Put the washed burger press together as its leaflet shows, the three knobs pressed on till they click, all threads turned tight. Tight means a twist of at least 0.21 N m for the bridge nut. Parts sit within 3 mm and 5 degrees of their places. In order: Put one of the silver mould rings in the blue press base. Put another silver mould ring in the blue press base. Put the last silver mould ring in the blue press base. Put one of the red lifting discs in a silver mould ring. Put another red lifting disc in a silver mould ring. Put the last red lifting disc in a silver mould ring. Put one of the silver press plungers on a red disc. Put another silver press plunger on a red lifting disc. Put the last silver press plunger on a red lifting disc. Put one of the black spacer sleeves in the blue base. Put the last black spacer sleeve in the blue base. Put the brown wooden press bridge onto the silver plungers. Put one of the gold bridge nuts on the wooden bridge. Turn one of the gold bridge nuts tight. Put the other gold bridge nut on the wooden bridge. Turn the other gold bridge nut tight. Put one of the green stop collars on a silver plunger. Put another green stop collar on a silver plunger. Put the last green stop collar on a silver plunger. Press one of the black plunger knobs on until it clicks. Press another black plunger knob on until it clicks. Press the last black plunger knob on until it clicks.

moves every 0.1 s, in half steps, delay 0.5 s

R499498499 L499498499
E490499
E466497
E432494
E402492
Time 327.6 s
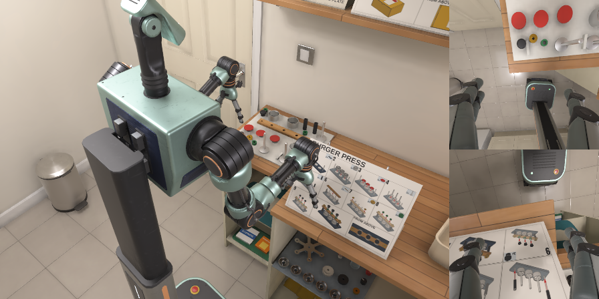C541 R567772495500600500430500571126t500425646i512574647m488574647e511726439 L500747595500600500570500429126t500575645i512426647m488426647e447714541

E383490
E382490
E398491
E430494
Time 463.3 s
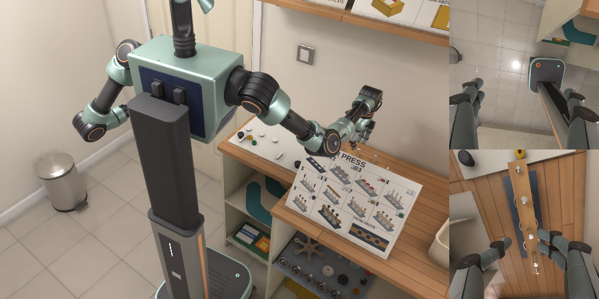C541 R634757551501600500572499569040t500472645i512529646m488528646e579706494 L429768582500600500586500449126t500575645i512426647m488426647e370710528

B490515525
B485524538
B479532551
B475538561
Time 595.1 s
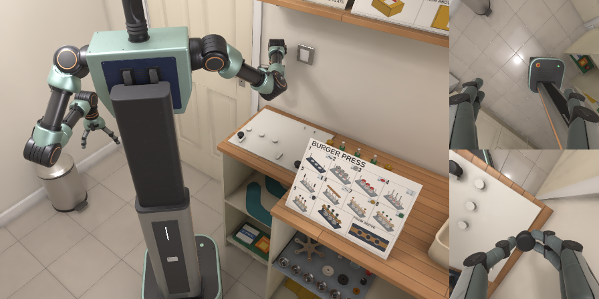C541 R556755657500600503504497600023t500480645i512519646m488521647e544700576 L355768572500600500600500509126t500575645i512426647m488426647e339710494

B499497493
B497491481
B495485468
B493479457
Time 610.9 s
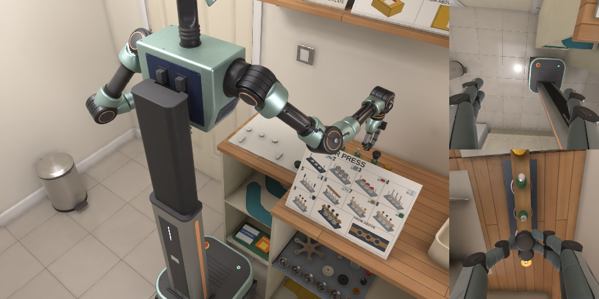C541 R643755547502600502563497578023t500479645i512519647m488520646e579704496 L439768602500600500580500440126t500575645i512426647m488426647e374710555

R477502521500498502500
R475506521
R482512516
R489510507498500500500
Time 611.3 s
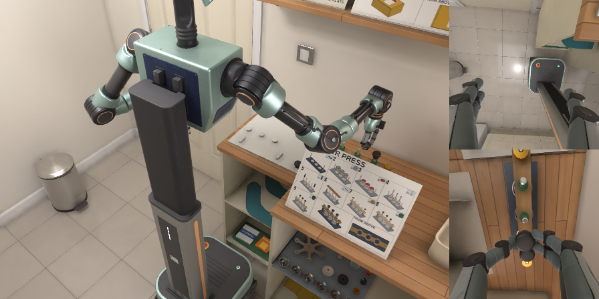C541 R642755548502600502562497578023t500479645i512519647m488520646e579704497 L438768602500600500580500440126t500575645i512426647m488426647e374710555

R496508501
R500512498
R498518498
R496512497
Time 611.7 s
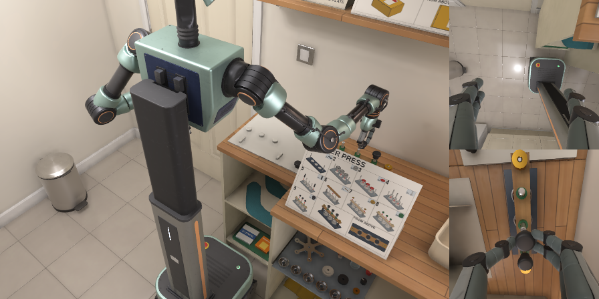C541 R639756552501600502562498579023t500479645i512519647m488520646e578706499 L438768602500600500580500440126t500575645i512426647m488426647e374710555

R496512497t500517493i500485495m500486495
Rt500519492i500483494m500484494
Rt500521491i500481493m500482493
R498508498
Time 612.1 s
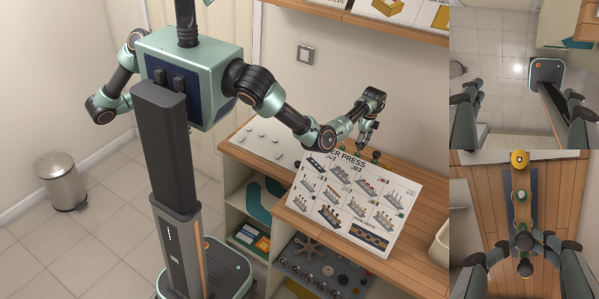C541 R638759552501600501562498579023t500479645i512519647m488520646e577707500 L438768602500600500580500440126t500575645i512426647m488426647e374710555

R500494498
R502480500500500500500
R502480500t500518493i500483494m500484494
Rt500514496i500487496m500487496
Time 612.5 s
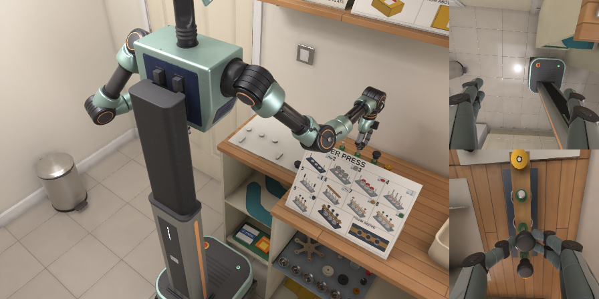C541 R638759552502600501562498579023t500480644i512520646m488521646e577707501 L438768602500600500580500440126t500575645i512426647m488426647e374710555

R496494497
Rt500515495
Rm500488496
hold
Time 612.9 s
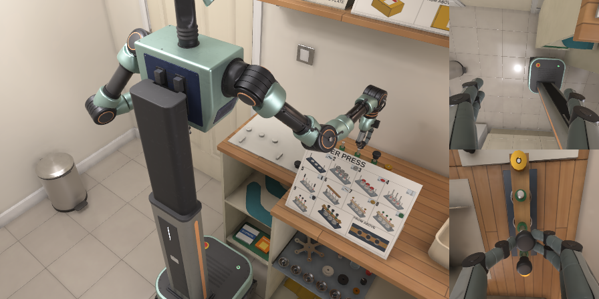C541 R639757553501600501562498579023t500480644i512519647m488520646e577706501 L438768602500600500580500440126t500575645i512426647m488426647e374710555

hold
hold
R496498497
hold
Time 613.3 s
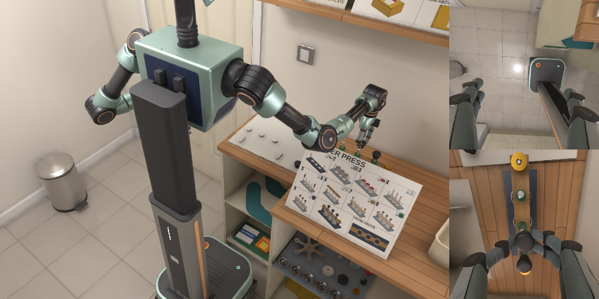C541 R638756553501600501562498579024t500479645i512519647m488520646e577706500 L438768602500600500580500440126t500575645i512426647m488426647e374710555

hold
hold
R494500497
R492504497
R494514497
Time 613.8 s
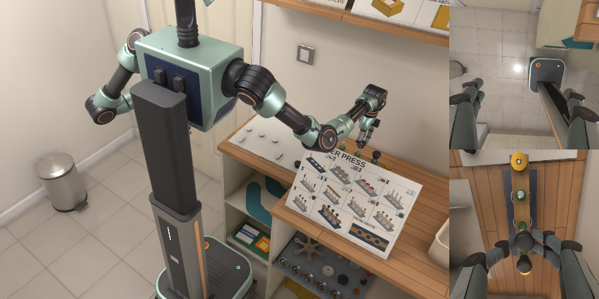C541 R638756553501600501562498579024t500479645i512519647m488520646e577706500 L438768602500600500580500440126t500575645i512426647m488426647e374710555

R496522499
R496514499
R498504498
hold
hold
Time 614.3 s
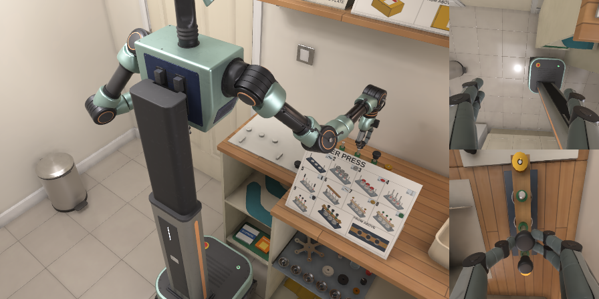C541 R638757552502600501562498579024t500479645i512519647m488520646e577707500 L438768602500600500580500440126t500575645i512426647m488426647e374710555

R498498500
R498502500
R498506500
R498510498
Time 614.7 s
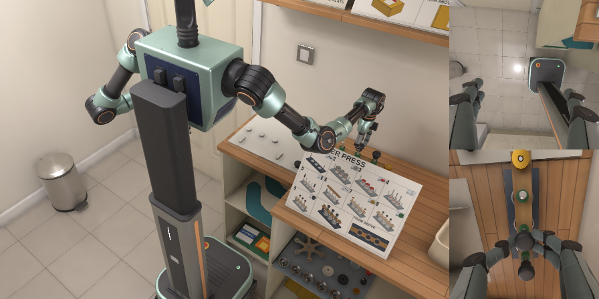C541 R637760552501600501562498579024t500479645i512519647m488520646e576707500 L438768602500600500580500440126t500575645i512426647m488426647e374710555

R498510498
R496514497t500518493i500486495m500486495
R498518498t500520491i500484494m500485494
R498522498t500522490i500482493m500483493
R498526498m500483494
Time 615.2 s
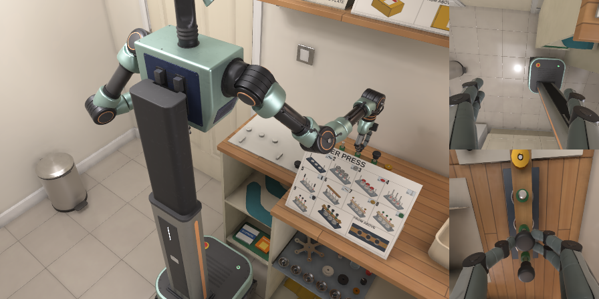C541 R638761552501600501562498579024t500479645i512519647m488520646e576707500 L438768602500600500580500440126t500575645i512426647m488426647e374710555

R498528498t500522491
R502502498m500484495
R500502498
hold
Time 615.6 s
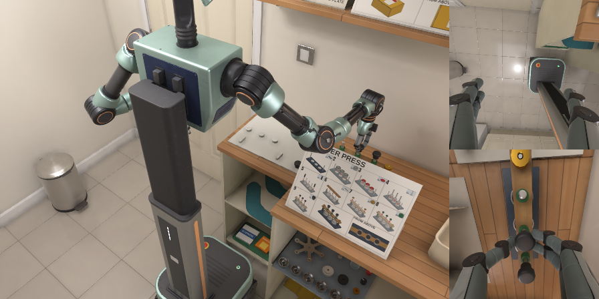C541 R638762552502600502562497579023t500479645i512519646m488520646e576707501 L438768602500600500580500440126t500575645i512426647m488426647e374710555

R498504498
hold
hold
R496504497t500515495i500488496m500489497
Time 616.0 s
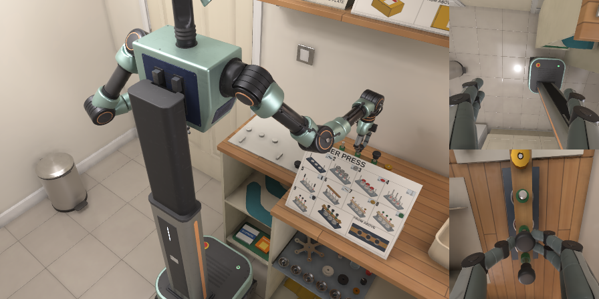C541 R637762552502600502562498579023t500479644i512519646m488520646e576707501 L437768601500600500580500440126t500575645i512426647m488426647e374710555

R496502497t500504499i500497499m500497499
Rt500499500i500501500m500501500
Rt500498500i500502500m500502500
Rt500497500i500503500m500503500
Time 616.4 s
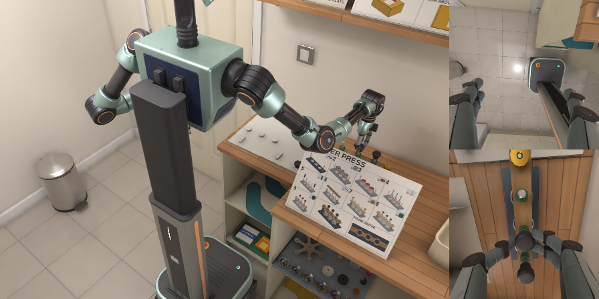C541 R638762552502600501562498579023t500480644i512519646m488520646e576707501 L438768602500600500580500440126t500575645i512426647m488426647e374710555

Rt500495500i500507500m500505500
R498498498i500506500
R496474499t500493500i500508500m500507500
R490450503
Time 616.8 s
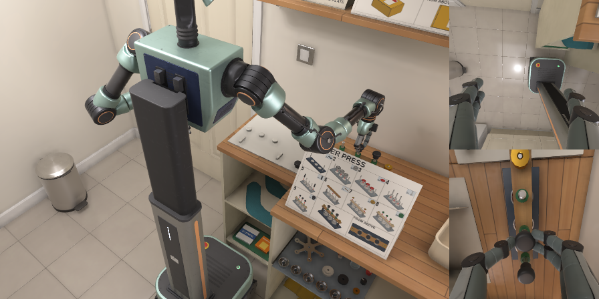C541 R638762552502600501562498579025t500478645i512520646m488521646e576707500 L438768602500600500580500440126t500575645i512426647m488426647e374710555

R458458512
R424480524i500501500
R407504531498500502500
R404516533
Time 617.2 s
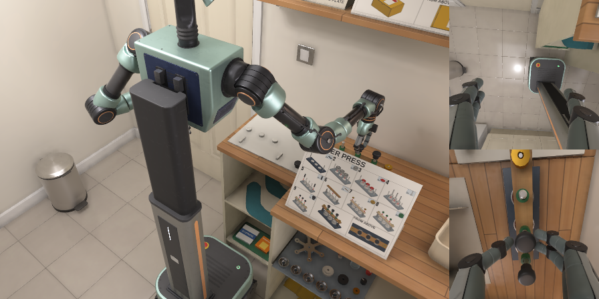C541 R637762552501600501562498579035t500474645i512526646m488525646e576708500 L438768602500600500580500440126t500575645i512426647m488426647e374710555

R406522533
R409526529
R406528525
R402530520500500502500
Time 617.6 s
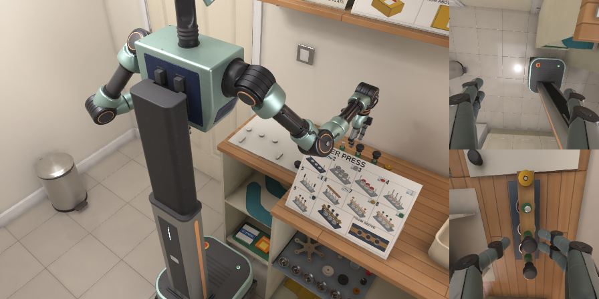C541 R629755555502600502562498579045t500469645i512531646m488531646e573710498 L438768602500600500580500440126t500575645i512426647m488426647e374710555

R408534507
R412540494
R418550478
R426558465498500502500
